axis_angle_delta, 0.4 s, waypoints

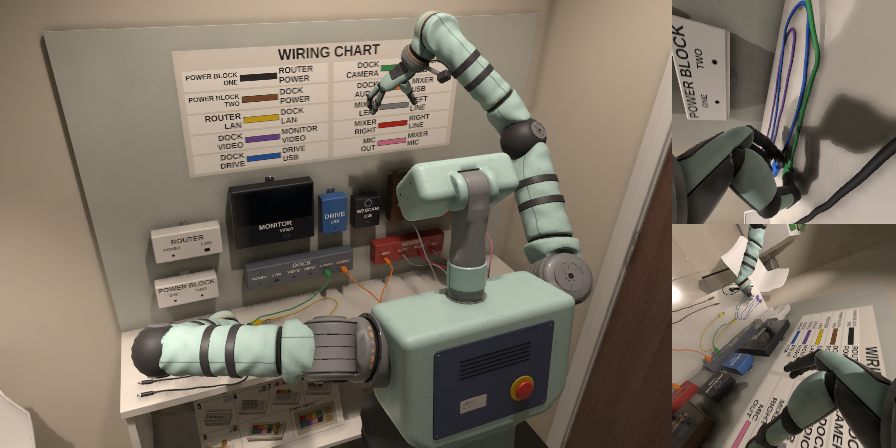R 534 -81 606, 44 -29 -85, 27 94 -19, 81, tips 13 -10 103, 18 89 104, 3 90 105. L 497 489 2, -8 56 -83, -98 -19 -3, 2, tips 14 -28 91, 15 -49 92, 6 -38 52. Base. Camera -505 451 921, 82 -31 -48, -35 -94 1

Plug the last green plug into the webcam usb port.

right position: 0.0 0.0 0.0; rotation: 1.00 0.00 -0.02 0.1; thumb: 0.0 0.0 0.0; index: 0.0 0.0 0.0
left position: 0.0 -0.7 2.6; gripper: 0.0; thumb: 0.2 -1.1 -0.6; index: 0.2 1.1 -0.7; middle: 0.0 0.0 0.0
base: 0.0 0.0 0.0
